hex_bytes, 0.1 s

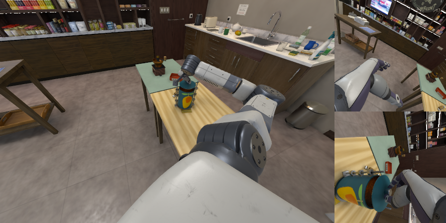R 134 383 653, 48 81 33, -54 -2 84, 9, tips 16 30 124, 15 62 125, 6 45 63, -10 43 56, -22 42 51. L -494 167 192, 46 50 74, 86 -4 -51, 96, tips 15 12 123, 21 -106 124, 4 -106 125, -13 -107 122, -28 -104 102. Base. Head -52 45. Camera 594, 0 71 70, 100 0 0

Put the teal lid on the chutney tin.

8327FD846800800800FFF800800800800800800800800800800800800800800800800800800800800800000800800800800800800800800800800800800800800800800800800800800
